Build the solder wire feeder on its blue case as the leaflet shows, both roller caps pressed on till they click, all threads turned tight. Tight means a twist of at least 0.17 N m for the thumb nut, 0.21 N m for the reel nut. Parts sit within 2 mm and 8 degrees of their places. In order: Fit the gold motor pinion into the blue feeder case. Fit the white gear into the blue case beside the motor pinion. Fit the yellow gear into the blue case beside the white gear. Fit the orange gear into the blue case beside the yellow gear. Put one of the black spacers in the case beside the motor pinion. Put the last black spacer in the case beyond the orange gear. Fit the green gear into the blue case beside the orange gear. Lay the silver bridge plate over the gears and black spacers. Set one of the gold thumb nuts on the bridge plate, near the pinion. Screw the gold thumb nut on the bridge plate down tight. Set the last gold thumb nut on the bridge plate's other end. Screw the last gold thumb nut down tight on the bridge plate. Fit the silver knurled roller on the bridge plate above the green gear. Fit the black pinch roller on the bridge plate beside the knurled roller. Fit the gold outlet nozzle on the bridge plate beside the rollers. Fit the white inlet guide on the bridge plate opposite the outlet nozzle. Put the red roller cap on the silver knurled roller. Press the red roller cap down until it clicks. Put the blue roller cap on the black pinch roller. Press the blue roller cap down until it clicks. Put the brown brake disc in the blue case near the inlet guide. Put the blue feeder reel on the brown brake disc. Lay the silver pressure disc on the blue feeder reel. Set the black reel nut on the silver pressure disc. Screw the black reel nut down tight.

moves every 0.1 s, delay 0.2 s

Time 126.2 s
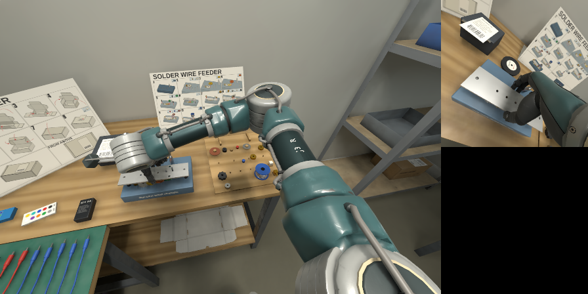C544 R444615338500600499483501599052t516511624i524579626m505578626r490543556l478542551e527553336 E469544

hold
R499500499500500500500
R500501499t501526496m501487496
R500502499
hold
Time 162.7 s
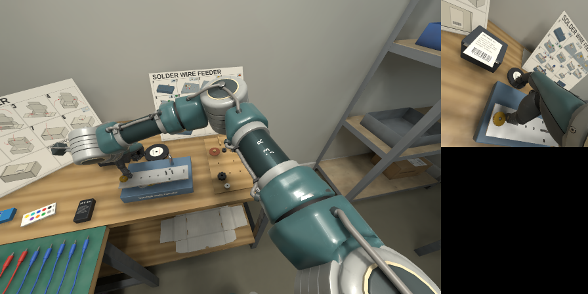C544 R422616345501600500500500600069t510509625i523593625m506594626r490540566l479539559e502547330 E469544

R499499498t513482498
Rt511484497
Rt511484497
Rt511484497
R496499494t511484497
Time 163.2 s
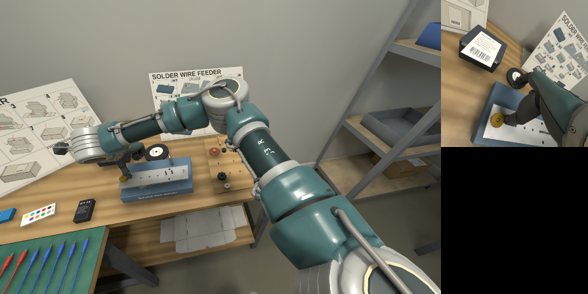C544 R423616346501600500499500600075t514504625i523593625m506594626r490540566l479539559e503547330 E469544

R497498496t505496499i500496500m501496499
R501495501t502506500i500490500m501491500
R504492504t501509500i500488500m500488500
R506490505t501510500i500488500m500488500
R504492500t499510500i500494500m500489500
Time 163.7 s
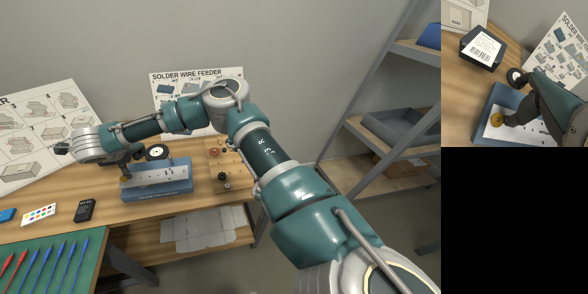C544 R424616346501600500499500600070t514503624i523588625m507589625r490540566l479539559e504547330 E469544

R498495489t500509500i500495500m500495500
R492498478t500501500i500498500
R490500471t501512498i500491499m500493498r500500499l500500499
R490501471t500502500i500498500m500498500r500500501l501500500e485499494
R491502476t500510499i500495499m500495499r500500499l500500499e486499494
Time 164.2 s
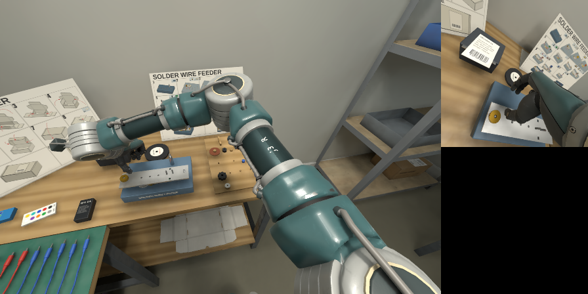C544 R424612344501600500500500600044t515517625i523576625m506576626r490540566l479539559e504546331 E469544

R493504482t499497501i500502501m500502501r500500501l500500501
R497507490i500502500
R500507496
R500504499
hold
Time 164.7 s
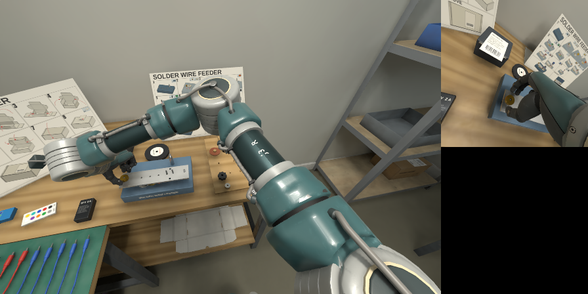C544 R420614333501600500500500600037t515521625i523573626m506573625r490540566l479539560e499547328 E469544

hold
R499500499t500503500i500499501m500498500
R498500499t500507500i500496501m500495500
Ri500495500m500495500
Rt500506500i500493500m500495500
R500500499t500505500i500493500m500495500
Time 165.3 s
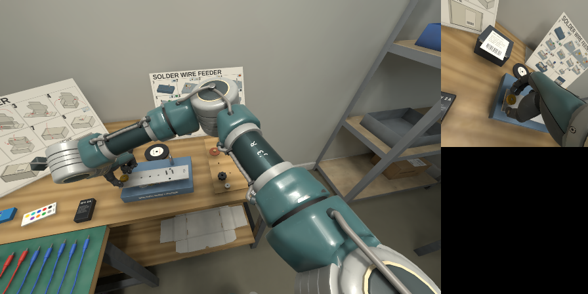C544 R420615333501600500500500600034t515523625i523573626m506571625r490540566l479539560e498547328 E469544

Rt500505500i500494500m500495500
Rt500505500i500493500m500494500
R500500499t500501500i500493500m500494500
Rt501508497i500496498m500496498l500500499
Rt502523492i498490496m499491495r500500497l500500498
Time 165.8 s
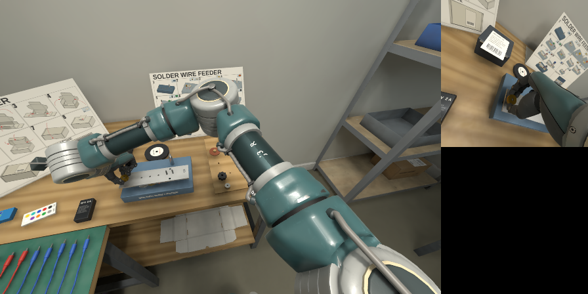C544 R420616333501600500500500600019t515530625i524563626m506564626r490540566l479539560e498547328 E469544

R500500498500501500500t504536484i497485493m499485492l501500497
R500500498501508500500t504538482i497482492m499483491r500500497
R500499499501516500500i497481492m499482491r500500497l501501497
R500499499500520500500r500500497
R500499499500521500500t506536483i496483493r500500497l500500498
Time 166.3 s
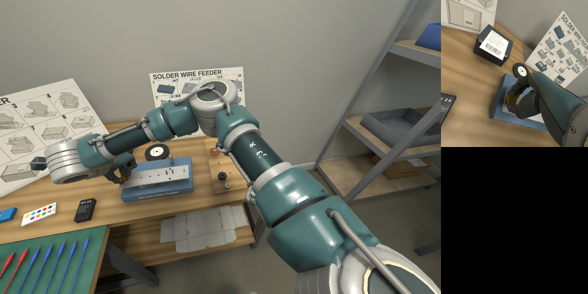C544 R420616333501600500504500600014t515532624i524561625m506563625r490540563l479539557e497548328 E469544

R500499499500521500500i496482493m500483492r500500497l500500498e484503491
R501499499500520500500t508532485i496484494m500485493l500500498
R501499499501520500500t509533484i496483493m500484492r500501497l500501498
R501499499501520500500t510535483m500483492l500501498
R501499498500520500500i495482492
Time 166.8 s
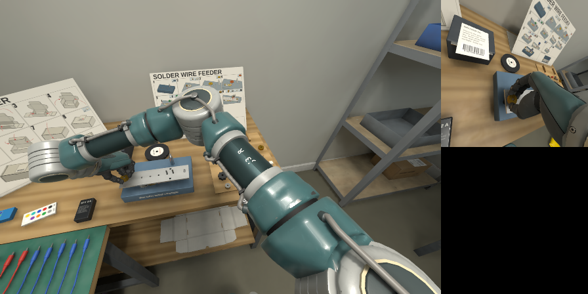C544 R420616333501600500541500591012t511533624i525560625m505562625r491540559l479540553e489550324 E469544

R502499499500520500500t511534483r499501499l500501499
R502499499500515500500
R502499498500510500500
R502499498500507500500t512535483i496481492r500502499
R502499498500507499500
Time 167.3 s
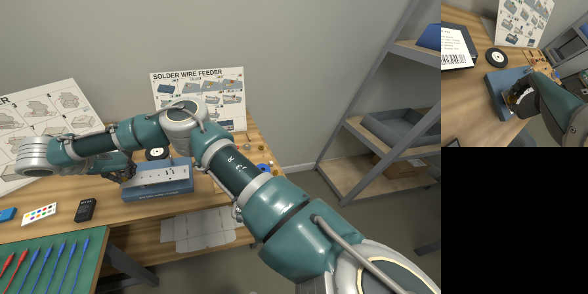C544 R420616333500600500569499572012t511534623i524560625m504562625r490541556l478542551e484554320 E469544

R502499498500507500500
R502499498500507500500
R502499498499507500500
R501499499500498500500
hold
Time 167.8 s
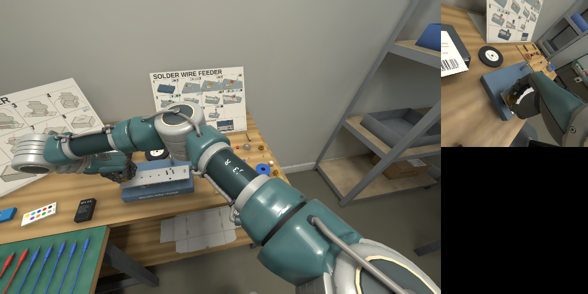C544 R420616333501600501578499563012t512534624i524560625m504561625r490543556l478542551e481555318 E469544

hold
Rt512535483i496480491
hold
R501499499500503500500
R501499499500510500500
R501499499500515500500
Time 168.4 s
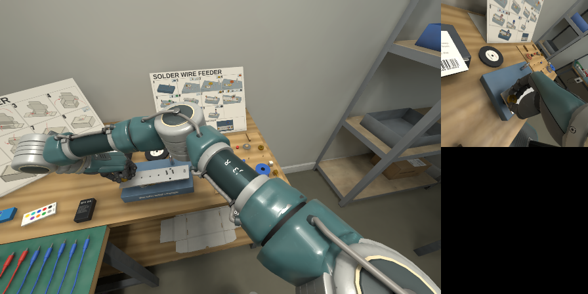C544 R419616334500600501576499564012t513533624i524560625m504561625r490543556l478542551e481555318 E469544

R501499499500516500500e489499491
R501499498500513500500
hold
R501499498500502501500
Rt513535483i495479491
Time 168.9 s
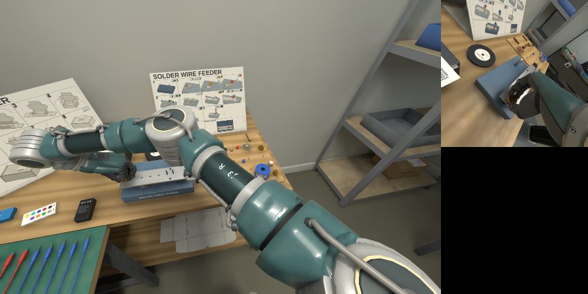C544 R419616334501600501589499546012t512534624i525560625m504562625r490543556l478542551e478556315 E469544

R501499498500501500500
hold
Rt514536482i499480491
R501499498500500500500
hold
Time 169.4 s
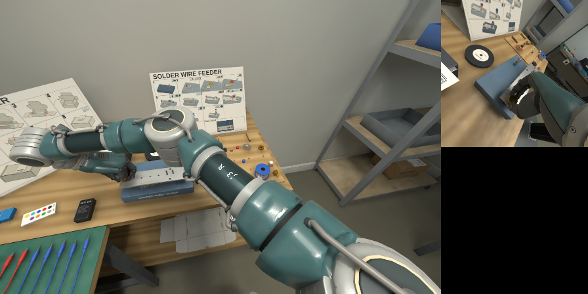C544 R419616334500600501590499544014t512533624i521561626m503562625r490543556l478542551e478556315 E469544

Rt511536482i497479491
hold
Rt506523491i498487495m502490495
R501499498t501504499i500498499m500498499
Rt500499500i500501500m499500500
R501499498t500499500i499501500m499501500
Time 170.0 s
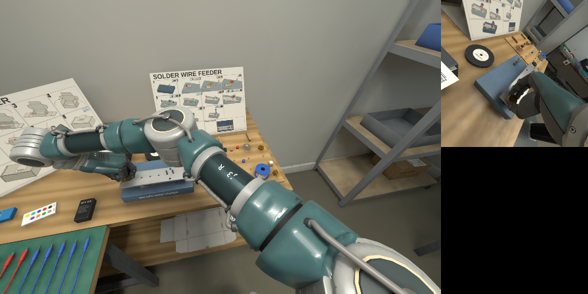C544 R419616334500600501589499545013t515533624i523561625m504562625r490543556l478542551e477556315 E469544

Rt501499500i499502500m500502500
Rt501498500i500502500m500503500
Rt501492499i500506499m500507500r500498502l500499502
Rt500490499i500509499m502508500r500499504l500498503
Rt500494500i500507500m502505500r500497505l501498506
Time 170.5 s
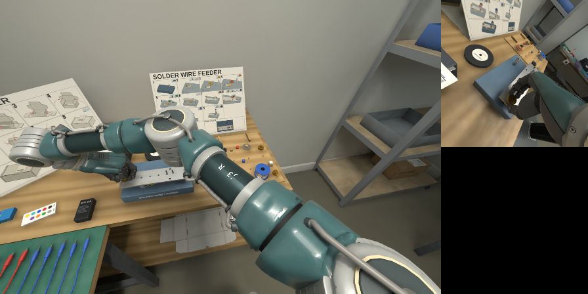C544 R419616334500600501590499544020t515529624i523565626m503564625r490543556l478542551e477556315 E469544

Ri500502500m502502500r500499506l500500504
R500496499l500500503e499495499
R501487499r500501503l500500502
R508481502r500500502e507481505
R524485509r500500502e521478516
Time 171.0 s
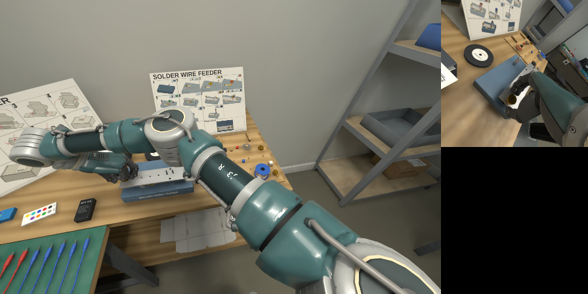C544 R419615334501600501590499544035t515521624i523572625m506571625r490540563l478540557e477555315 E469544

R539492516500499500500l501500501e535473523
R548498520e540470523
R551501521l500499501e543472520
R551504520499500500500e543481518
R550504520e542483514
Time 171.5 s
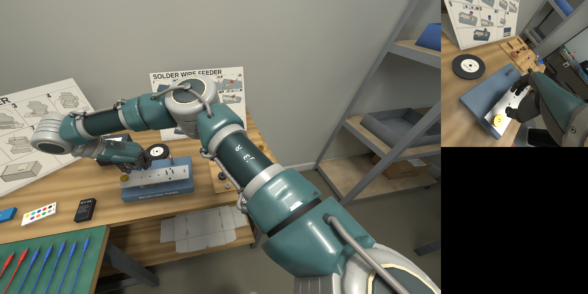C544 R434610340500600501589499545035t515521624i523572625m506572625r490541566l479540559e490542323 E469544

R550504520500499499500e541485511
R550503519500499499500e542490510
R550504519e544497510
R549504520e545499508
R549506520500499500500e547506507
